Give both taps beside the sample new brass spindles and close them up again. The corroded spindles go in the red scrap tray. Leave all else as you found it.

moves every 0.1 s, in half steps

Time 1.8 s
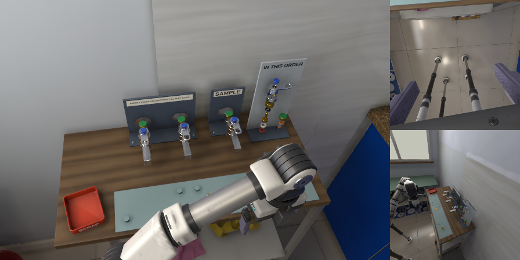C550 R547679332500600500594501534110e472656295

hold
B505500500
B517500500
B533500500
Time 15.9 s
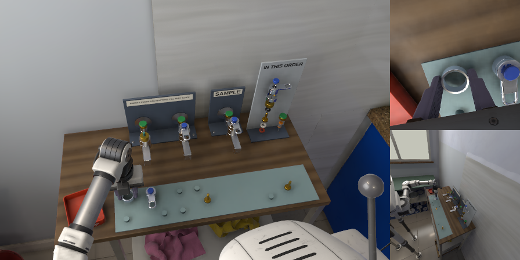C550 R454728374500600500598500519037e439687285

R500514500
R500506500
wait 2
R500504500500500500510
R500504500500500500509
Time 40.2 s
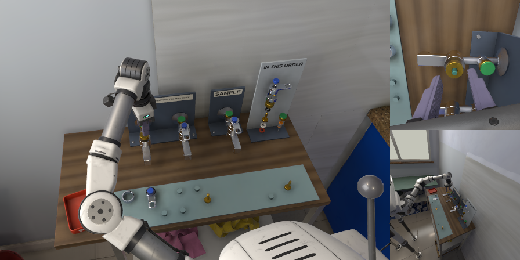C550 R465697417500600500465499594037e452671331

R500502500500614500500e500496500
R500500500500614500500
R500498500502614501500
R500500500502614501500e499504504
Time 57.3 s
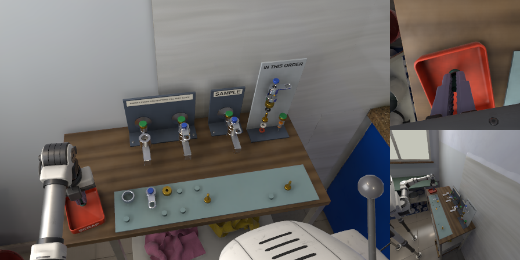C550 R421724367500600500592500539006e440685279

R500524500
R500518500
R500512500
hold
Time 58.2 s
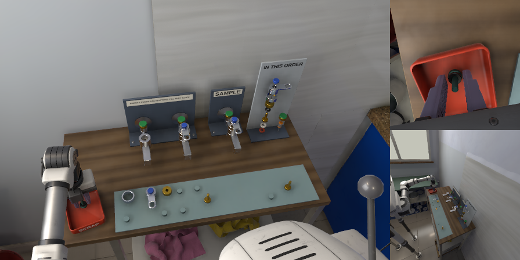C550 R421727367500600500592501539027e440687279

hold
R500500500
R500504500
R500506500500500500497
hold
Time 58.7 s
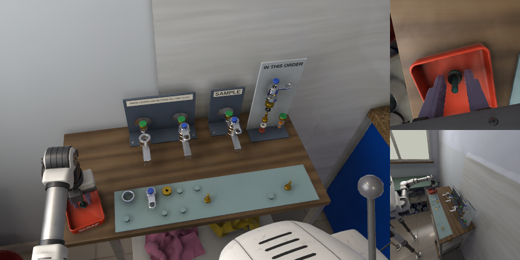C550 R421728367500600500592500539027e440687279

R500502500
R500500500500500500497
hold
R500500500500500500497
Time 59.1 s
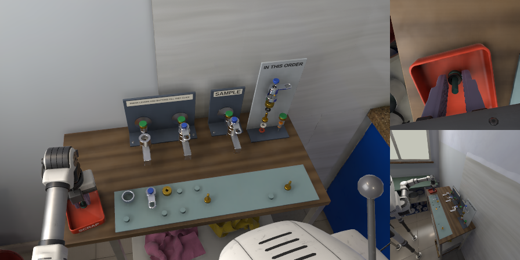C550 R421728367500600500592500539021e440687279

hold
R500500500500500500497
hold
R500500500500500500497
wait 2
R500492500
R500482500
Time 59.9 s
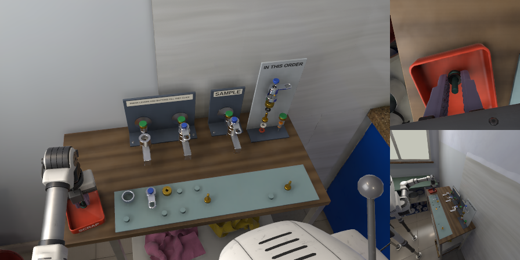C550 R421727367500600500592500539018e440687279

R500472500
R500466500
R500460500
R504458499
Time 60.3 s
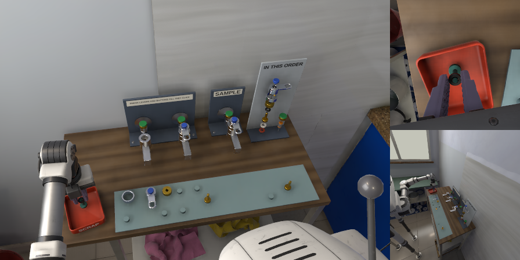C550 R421720367500600500592500539018e440683280

R523460500500502500500
R550464503500504500500
R578472506500506500500
R597480507500506500500
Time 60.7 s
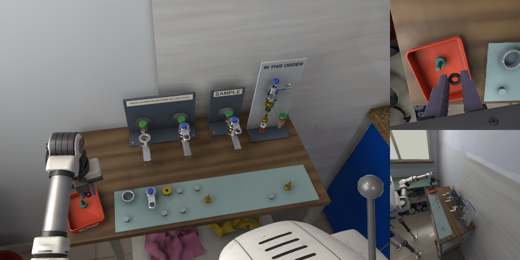C550 R431713368499600500593500537018e441679280

R608484506500506500500
R610488507501506498500e506476506
R610492507499506497500e504478512
R610492507499506497500
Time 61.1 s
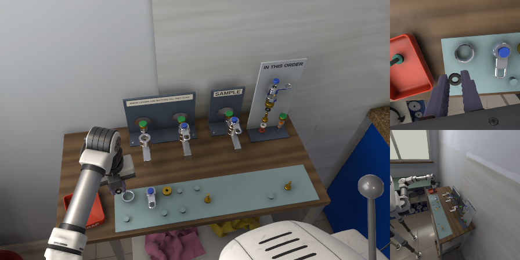C550 R453710369499600500594501533018e442675281

R612494508500506500500
R610498507500506500500
R610500507501506498500
R610500507499506497500e507474545
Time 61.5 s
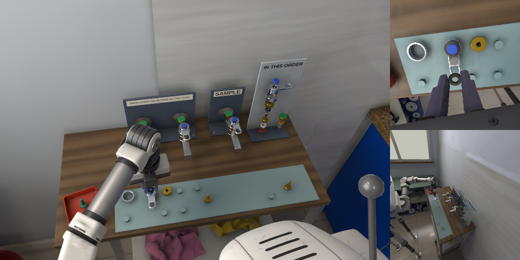C550 R473709370499600500596501529018e443671287

R609502509499506497500e511468548
R609504509501506498500
R608508506501506498500
R606510506500506500500e506502580
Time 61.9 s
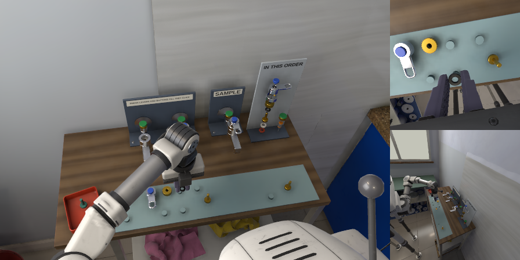C550 R499710372499600500597500525018e446665298

R593514507500506500500e507510583
R576516508501506498500
R550518503499506497500
R527516501499506497500
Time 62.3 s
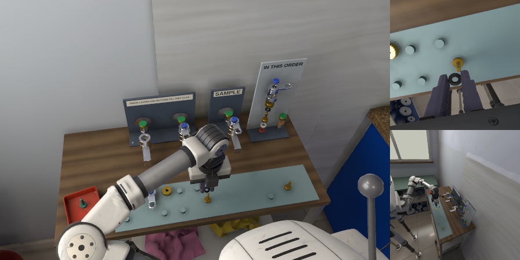C550 R515713373499600500598500520018e447666312

R510512501
hold
hold
hold
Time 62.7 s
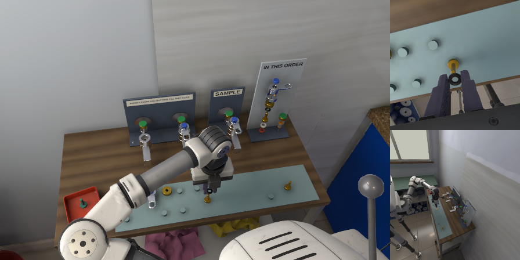C550 R517715373500600500598500519018e447666314

R497512501
R495526502
R495526502
R497520501
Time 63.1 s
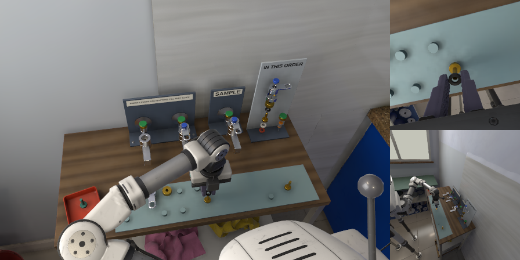C550 R516719373500600500598500519018e447668314

R500522500
R500530500
R500532500
R500528500
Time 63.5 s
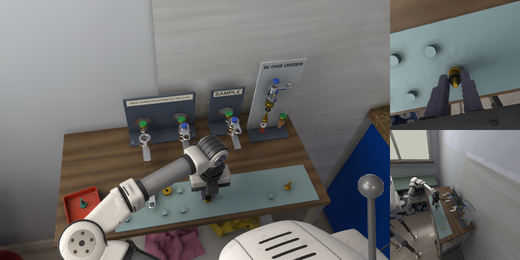C550 R516725373500600500598500519018e446670314

R500522500
R501516498
hold
R500504500
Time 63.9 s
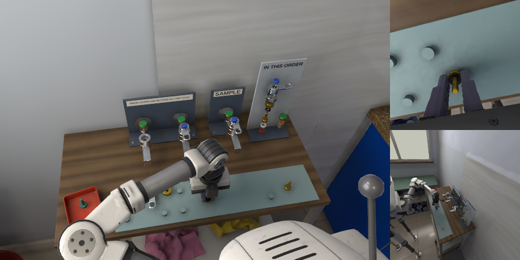C550 R516728373500600500598500519018e445672315

hold
hold
R499502502500500500508
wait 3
R500502500
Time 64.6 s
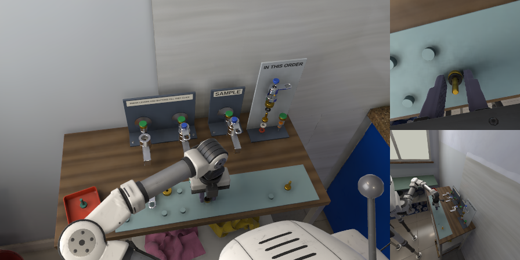C550 R516728373500600500598500519026e445672315

hold
R501496498
R501490498
R501488498
hold
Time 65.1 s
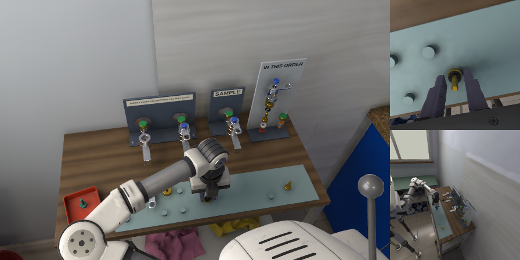C550 R516726373500600500598500519026e446671314

hold
R500500500500500500474
hold
hold
hold
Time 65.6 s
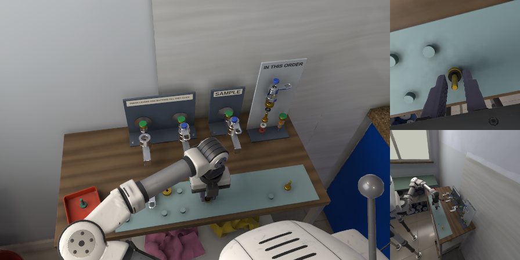C550 R516726373500600500598500519016e446671314

hold
hold
hold
hold
R500482500
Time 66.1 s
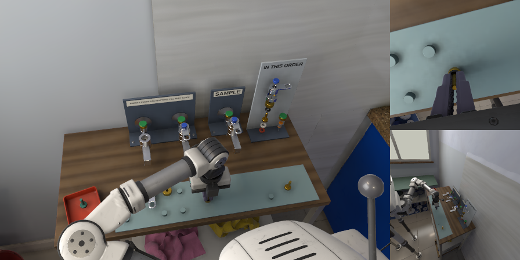C550 R516726373500600500598500519006e446671314

R495464502e505482491
R482448515
R464442530
R445446547
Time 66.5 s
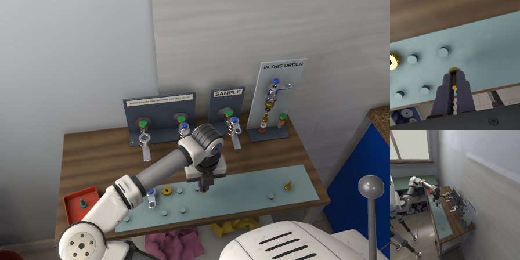C550 R511715377500600500598500519006e446668313

R433452557
R427458561
R426464565e504496512
R424468566e505494515
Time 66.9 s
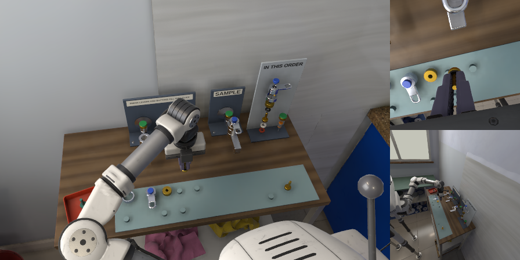C550 R496706390501600499598499519006e447668315

R422470566
R422474566
R421478568
R421482568
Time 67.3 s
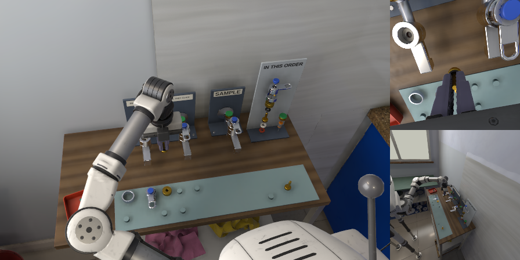C550 R480701404501600499598499519006e449668320

R424484566
R433492559
R444498550
R463506534
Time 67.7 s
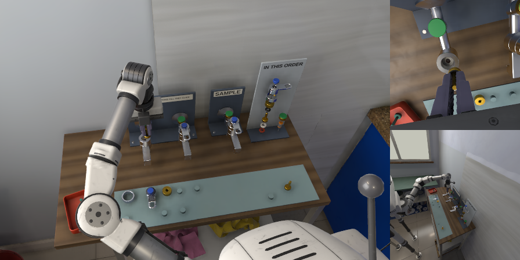C550 R467699415501600499598499519006e452669329

R478510520
R491508507
R497502503502500501500
R502500501
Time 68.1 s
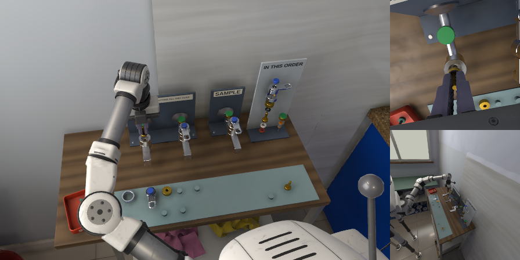C550 R465701417500600500598500519006e452670330

hold
R500502500
R500512500
R501524498
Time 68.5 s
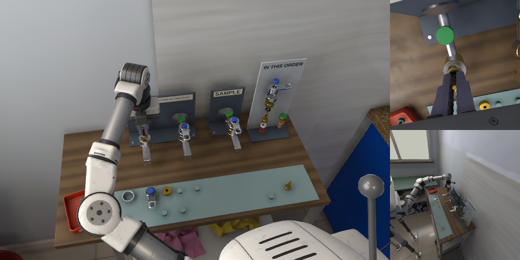C550 R465702417500600500598500519006e452670330

R501528498
R501524498
R500518500
R500514500
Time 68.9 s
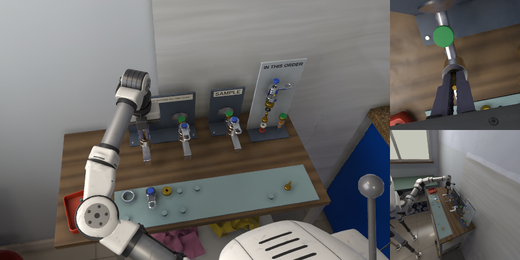C550 R465707416500600500598500519006e450673329

R500508500
hold
hold
R500502500
R500500500500500500512
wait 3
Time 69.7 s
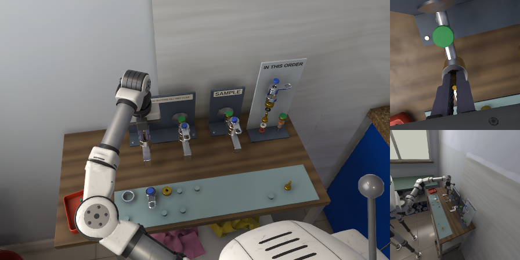C550 R465707416500600500598500519007e450673329

hold
hold
R500498500
R500488500
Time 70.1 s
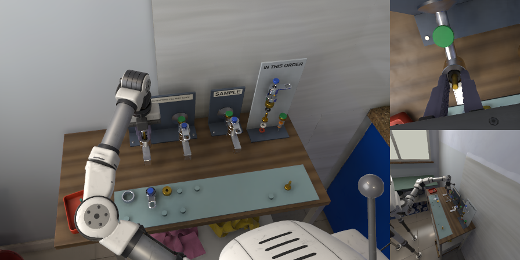C550 R465707416500600500598500519018e450673329

R500476500
R500466500
R501460498500498500521
R507468486500486500500
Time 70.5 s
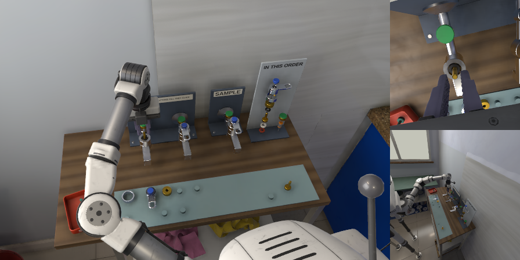C550 R465700416500600501598500520018e452670330

R514486471500472500500
R523504453498464499500
R531514441498464499500e484488443
R534520434500464500500
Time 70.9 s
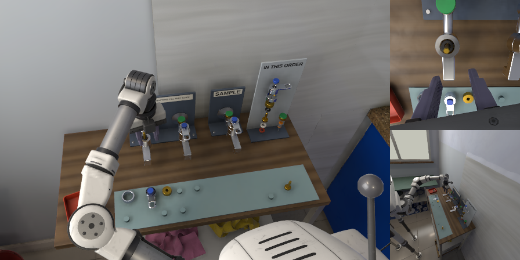C550 R470701406500600500590500544039e449668322

R535526432500464500500
R535532432499464497500
R533536435499464497500
R533538437498464499500
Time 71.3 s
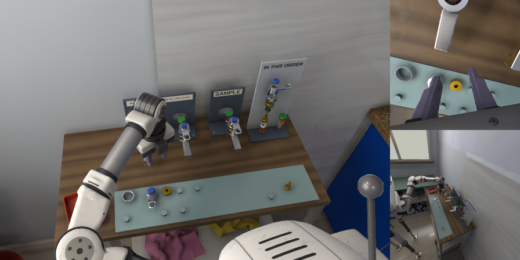C550 R477708392500600500575500566039e446667309

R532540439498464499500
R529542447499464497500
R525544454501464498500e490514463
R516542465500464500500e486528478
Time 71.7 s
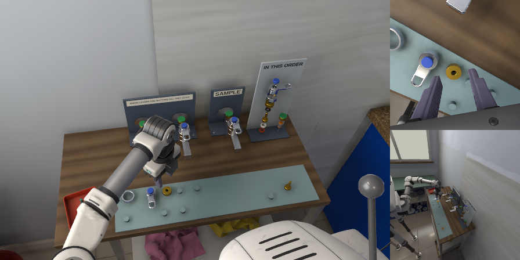C550 R483717381500600501556500583039e444668299

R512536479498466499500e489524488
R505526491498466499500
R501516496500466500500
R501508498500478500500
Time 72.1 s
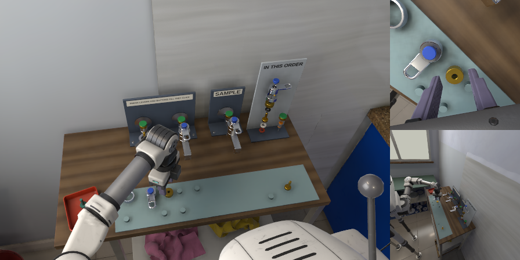C550 R483722379500600500534500594039e443670297

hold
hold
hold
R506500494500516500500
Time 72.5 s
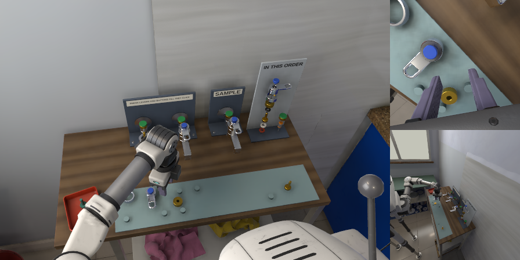C550 R484722379500600500534500594039e443670297

R515502486500530500500
R528502474500538500500
R538504465500540500500
R536510464500538500500
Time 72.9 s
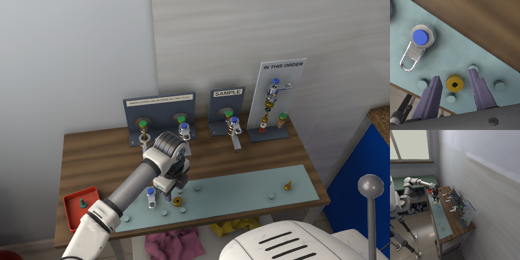C550 R490723373500600500558500581039e442673296

R529516472500536500500
R516520484500524500500
R506522494
R500520500
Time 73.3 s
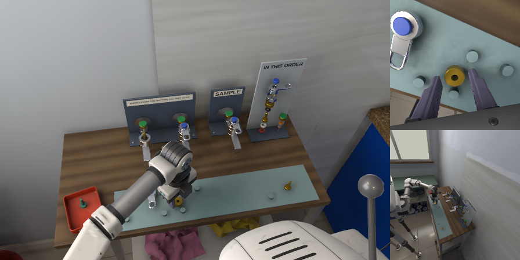C550 R493727370500600500569500573039e441676295

R499512502500498500461
R500508500
R500506500
hold
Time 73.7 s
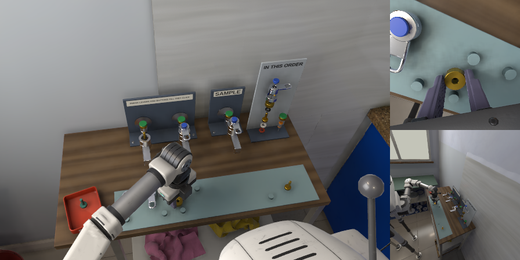C550 R493728371500600500568500573028e441677295

hold
hold
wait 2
R500486500
R499470502500498500500
